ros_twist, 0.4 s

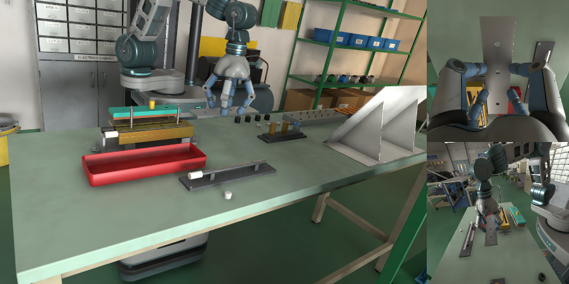R 477 24 142, 0 0 -100, 74 -67 0, 67, tips 0 -43 156, 42 0 157, 0 42 157, -43 0 156. Base. Camera 1212 -486 404, -77 50 -40, 49 86 14

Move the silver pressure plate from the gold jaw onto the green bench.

twist: {linear: {x: 0.042, y: 0.105, z: -0.134}, angular: {x: 0.00, y: 0.00, z: 0.00}}
gripper: {position: 0.052}
thumb: {thumb_x: 0.000, thumb_y: 0.000, thumb_z: 0.000}
index: {index_x: 0.000, index_y: 0.000, index_z: 0.000}
middle: {middle_x: 0.000, middle_y: 0.000, middle_z: 0.000}
ring: {ring_x: 0.000, ring_y: 0.000, ring_z: 0.000}
cmd_vel: {linear: {x: 0.000, y: 0.000}, angular: {z: 0.000}}
